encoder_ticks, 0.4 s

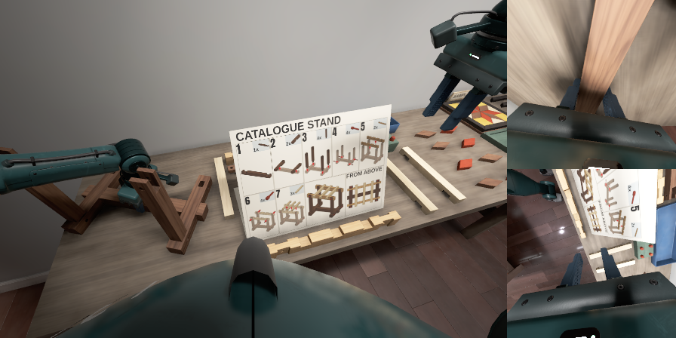R joints 116 64 -99 98 -76 102 -66, 441 -349 1127, 0 1 -100, 98 18 0, 35. L joints 75 53 -103 98 65 -77 -48, 453 324 822, 5 26 -97, -98 18 0, 40. Torso joints 424. Base. Head 0 48. Camera 109 0 1350, 67 0 -74, 0 -100 0
3371,2776,918,3161,1180,3214,1298,35,2906,2647,877,3159,2784,1173,1502,40,424,0,0,2048,2047,2593

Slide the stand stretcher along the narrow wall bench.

3371,2778,918,3163,1179,3214,1298,35,2904,2710,857,3271,2731,1189,1447,30,424,0,0,2048,2046,2592
